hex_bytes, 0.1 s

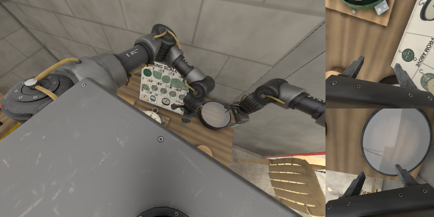R 414 629 248, -1 100 0, -2 0 100, 80. L 139 629 253, 0 100 0, 34 0 94, 80. Base. Head 34 63. Camera 725, 0 89 45, 100 0 0

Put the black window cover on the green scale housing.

79A8678167E58017DC45D78782880F7E780771F456800800800800800
